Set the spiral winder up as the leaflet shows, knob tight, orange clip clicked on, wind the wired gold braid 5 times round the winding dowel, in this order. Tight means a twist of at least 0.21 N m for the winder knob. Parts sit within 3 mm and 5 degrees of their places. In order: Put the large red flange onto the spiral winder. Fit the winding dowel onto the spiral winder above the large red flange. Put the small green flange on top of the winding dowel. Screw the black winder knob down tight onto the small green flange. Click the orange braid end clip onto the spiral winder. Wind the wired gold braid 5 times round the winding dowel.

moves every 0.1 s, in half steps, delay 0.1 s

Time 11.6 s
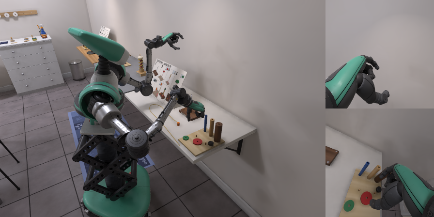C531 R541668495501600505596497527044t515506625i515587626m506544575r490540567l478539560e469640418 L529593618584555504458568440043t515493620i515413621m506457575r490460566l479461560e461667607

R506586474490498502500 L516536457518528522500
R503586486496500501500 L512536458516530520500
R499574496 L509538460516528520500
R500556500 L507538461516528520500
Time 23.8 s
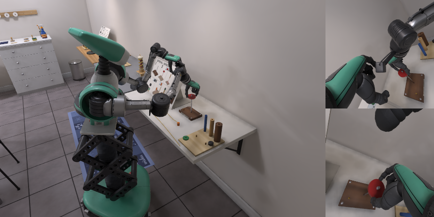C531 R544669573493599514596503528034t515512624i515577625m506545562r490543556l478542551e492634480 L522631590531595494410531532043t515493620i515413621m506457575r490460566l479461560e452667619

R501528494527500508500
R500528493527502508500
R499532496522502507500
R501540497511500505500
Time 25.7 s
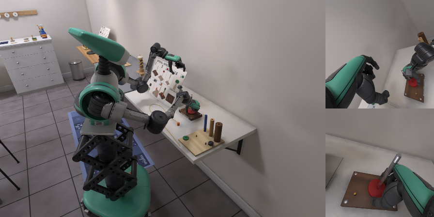C531 R544699572488594533596503528034t515513624i515578625m506545562r490543556l478542551e487652473 L522631590531595495410531532043t515493620i515413621m506457575r490460566l479461560e452667619

R500512500
R500500500
R499498498
hold
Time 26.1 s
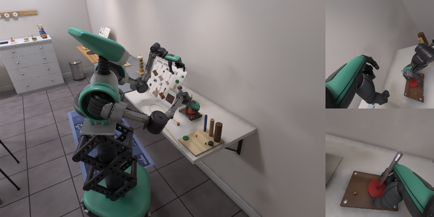C531 R544699572488594533596502528034t515512624i515578625m506545562r490543556l478542551e487653473 L522631589531595495410531532043t515493620i515413621m506457575r490460566l479461560e452667619

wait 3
Rt500511499i501489499
Rt500505500i501495500
Rt500499500i500501500
hold
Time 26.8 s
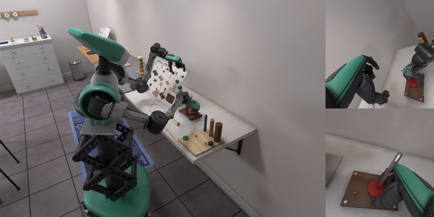C531 R544699572488594533596503528034t515512624i515578625m506545562r490543556l478542551e487653473 L522631590531595494410531532043t515493620i515413621m506457575r490460566l479461560e452667619

Rt500498500i500501500
Rt500498500i500502500
R498500501t500496500i500504500
Ri500507500m500499505r500498504l500499501
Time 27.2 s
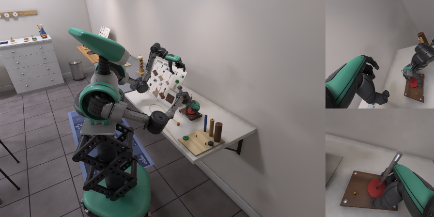C531 R544699572488594533596503528038t515510624i515580625m506545562r490543556l478542551e487653473 L522631590531595495410531532043t515493620i515413621m506457575r490460566l479461560e452667619

Ri500507500m500499506r500499503l501498505
Ri500506500m500501507r500498507l500499504
Rm500500506r500500504l500499503
Rm500500505r500500504l500500502
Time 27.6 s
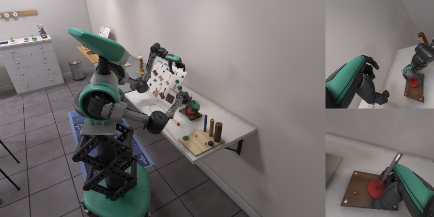C531 R544699572488594533596503528044t515507624i515587625m506544569r490541561l478540555e487653473 L522631590531595495410531532043t515493620i515413621m506457575r490460566l479461560e452667619

Rm500499504r500500502
Ri499500500r500500502l501500502
Rr500500502
Ri499499500r500500502l500500502
R504486488r500499501l500500502
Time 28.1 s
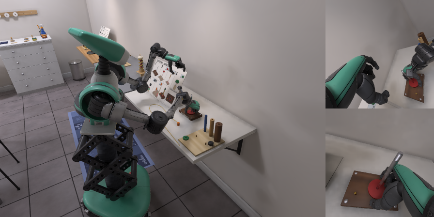C531 R544699572488594533596503528044t515507624i515588625m506543574r490541565l479540558e487653473 L522631590531595495410531532043t515493620i515413621m506457575r490460566l479461560e452667619

R509468472r500499501
R511440463i501499500
R511416466
R508396473
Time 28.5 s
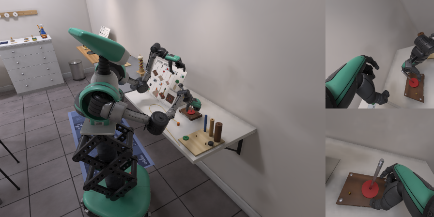C531 R545688566488594533596502528043t515507624i515587625m506544574r490540566l478540559e488649467 L522631589531595495410531532043t515493620i515413621m506457575r490460566l479461560e452667619

R507388478i500498500e516450481
R512394468500496500500t500506500i500494500e515450475
R518408446500492500500t500509500
R527436420500486500500t500504500i500494500
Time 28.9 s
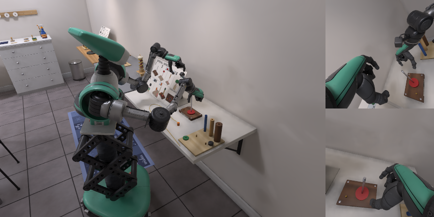C531 R548667558488594532595502531037t515511624i515582625m506544574r490540566l478540559e491640461 L522632590531595494410531532043t515493620i515413621m506457575r490460566l479461560e452667619

R535464403499480498500t500503500i500495500
R541486394499478498500t500502500
R541496391499478498500t500503500
R540500392499478498500t500502500i500497500
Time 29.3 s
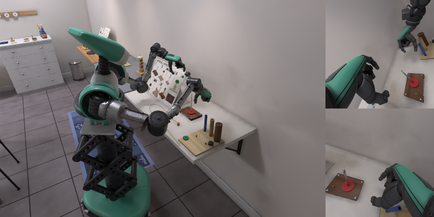C531 R555662537484594530590501544031t515515624i515577625m506544574r490540566l478540559e488639448 L522632589531595494410531532043t515493620i515413621m506457575r490460566l479461560e452667619

R540502392499478498500t500499500i499500500
R539506395499480498500t500501500i500501500e488494462
R537512399499482498500i500501500e491494470
R529520419499486498500e491500480
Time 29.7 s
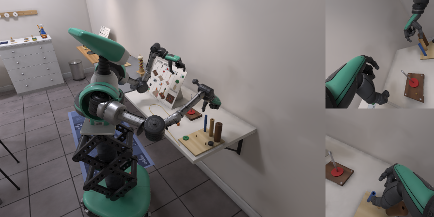C531 R563663515482594527582500557030t515516624i515577625m506544574r490540566l478540559e486638440 L522632589531595494410531532043t515493620i515413621m506457575r490460566l479461560e452667619

R519528443
R511522470
R504512488
hold
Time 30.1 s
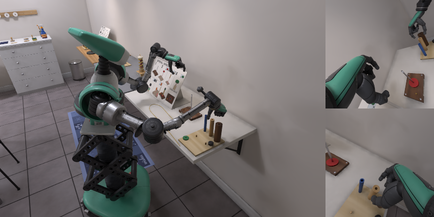C531 R566667507481595526581500559029t515516624i515577625m506544574r490540566l478540559e484640438 L522631589531595495410531532043t515493620i515413621m506457575r490460566l479461560e452667619

hold
R503510505
R506520508
R506528508
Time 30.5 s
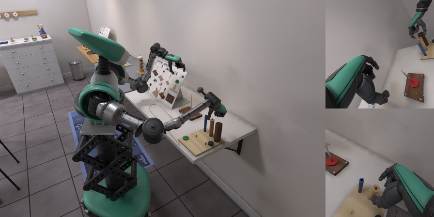C531 R566669507481595526581500559029t515516624i515577625m506544574r490540566l478540559e485640439 L522631589531595495410531532043t515493620i515413621m506457575r490460566l479461560e452667619

R502528503
R500528500
R499526498
R500516500
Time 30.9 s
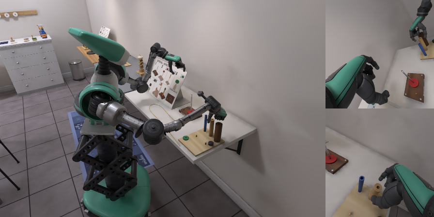C531 R567675508481595526581500559029t515516624i515577625m506544574r490540566l478540559e484643440 L522631589531595495410531532043t515493620i515413621m506457575r490460566l479461560e452667619

hold
hold
hold
R499500498499500503500
Rt500503500i500498500
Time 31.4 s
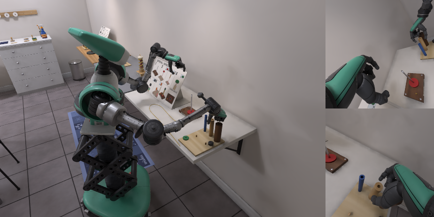C531 R567676508480595526581500559029t515516624i515577625m506544574r490540566l478540559e484643440 L522631590531595495410531532043t515493620i515413621m506457575r490460566l479461560e452667619

Rt500505500i500495500
hold
Rt500504500i500496500
Rt500504500i500496500
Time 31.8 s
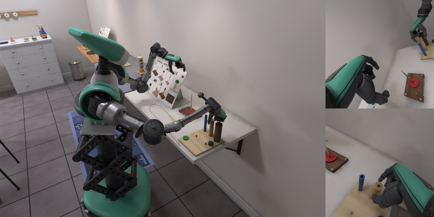C531 R567676508480594526581501559022t515521624i515573625m506543574r490540566l478540559e484643440 L522631590531595495410531532043t515493620i515413621m506457575r490460566l479461560e452667619

Rt500504500i500496500
Rt500504500i500496500
Rt500504500i500496500
Rt500505500i500496500
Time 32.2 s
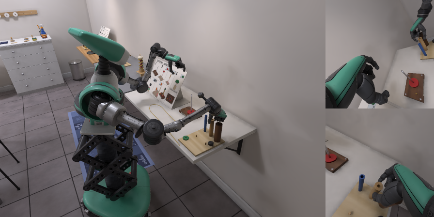C531 R567676508480594526581501559016t515525625i515568625m506543574r490540566l478540559e484643440 L522631590531595495410531532043t515493620i515413621m506457575r490460566l479461560e452667619

Rt500505500i500496500
Rt500505500i500496500
Rt499500500i500498500
Rt500506498i501494498r500500499
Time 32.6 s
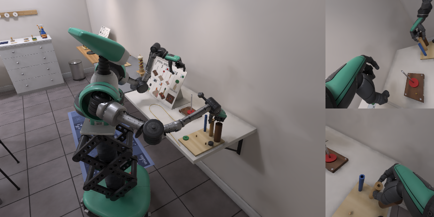C531 R567676508480594526581501559011t515529625i515566626m506543574r490540566l478540559e484643440 L522631589531595495410531532043t515493620i515413621m506457575r490460566l479461560e452667619

Rt501512496i502488496m500500497r500500497l500500498
R500496500t501518494i502484494l501500497
R500480500i502485495m500500497r500500497
R500460500t501516495m500500497r500500497l501501498
